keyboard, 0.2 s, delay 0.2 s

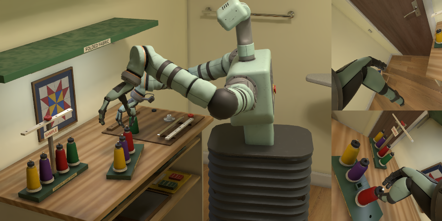R -188 789 1989, -1 100 0, -97 -1 -24, 21, tips 13 23 104, 18 55 105, 3 56 105. L -171 554 1463, 0 100 0, 84 0 54, 81, tips 13 10 103, 18 -89 104, 3 -90 105. Base. Camera 948, -1 34 94, 100 3 0

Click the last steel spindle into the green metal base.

R> d1 r4 w46 e3 x10 thumb 0 -2 0 index 0 1 1 L> w1
